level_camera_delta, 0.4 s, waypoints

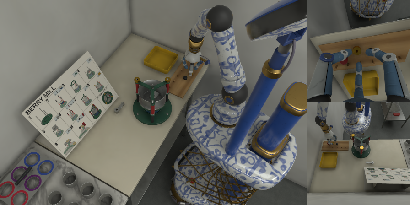R 212 1166 1050, -1 100 0, -94 -1 -35, 39, tips 0 -28 147, 24 14 147, -24 14 147. Base. Camera 1222, 0 82 58, 100 -1 0

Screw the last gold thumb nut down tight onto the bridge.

R506502504501490500501i500500500m500500500 B500500500
